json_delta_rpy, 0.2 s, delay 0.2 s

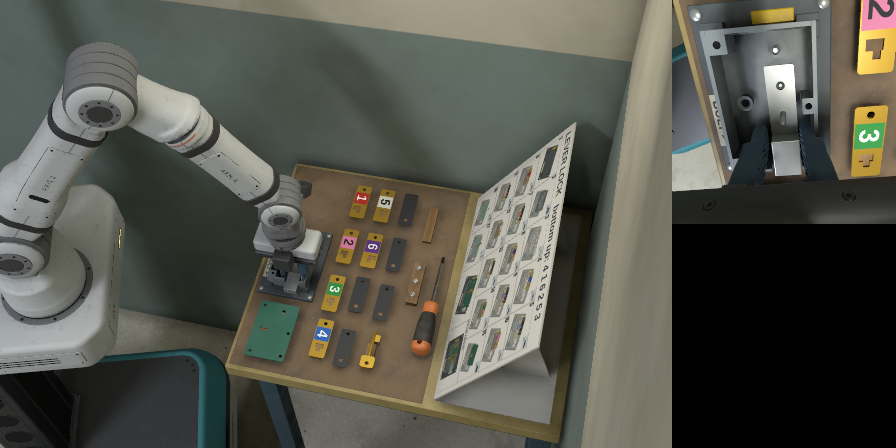R 499 7 25, 0 0 -100, 95 -31 -1, 27. Base. Camera 645 -918 1544, -4 56 -83, 100 -6 -8

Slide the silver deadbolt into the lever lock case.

{"arm": {"position": {"x": 0.0, "y": 0.1, "z": 6.0}}}
